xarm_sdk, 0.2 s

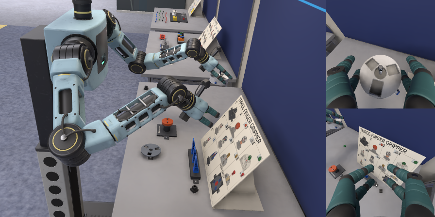R 512 -236 338, 61 47 -64, 61 -79 0, 27, tips 19 -22 131, 19 22 131, -19 21 131, -19 -22 131. L 645 265 285, 72 24 -65, 31 -95 0, 110, tips 19 63 131, 19 -63 131, -19 -52 134, -19 51 134. Base. Camera 341 -1059 837, 2 87 -50, 100 1 6
right.set_servo_cartesian([511.6, -236.1, 338.5, -179.8, -50.2, 37.4])
right.set_gripper_position(205)
right.move_thumb(18.6, -21.6, 130.8)
right.move_index(18.6, 21.6, 131.4)
right.move_middle(-18.6, 21.4, 131.0)
right.move_ring(-18.6, -21.9, 131.1)
left.set_servo_cartesian([644.9, 264.5, 285.2, -179.7, -49.5, 18.0])
left.set_gripper_position(840)
left.move_thumb(18.6, 63.4, 131.3)
left.move_index(18.6, -63.2, 131.0)
left.move_middle(-18.6, -52.1, 133.9)
left.move_ring(-18.6, 51.3, 133.8)
base.move(0.0, 0.0, 0.0)

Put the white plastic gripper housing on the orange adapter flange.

right.set_servo_cartesian([511.0, -236.1, 338.7, -179.9, -50.2, 37.4])
right.set_gripper_position(209)
right.move_thumb(18.6, -21.9, 130.4)
right.move_index(18.6, 21.9, 131.5)
right.move_middle(-18.6, 21.3, 131.1)
right.move_ring(-18.6, -21.8, 131.1)
left.set_servo_cartesian([602.1, 243.8, 258.0, -179.7, -48.1, 6.6])
left.set_gripper_position(839)
left.move_index(18.6, -63.1, 131.5)
left.move_middle(-18.6, -37.1, 135.6)
left.move_ring(-18.6, 36.6, 134.8)
base.move(0.1, -0.1, 0.0)
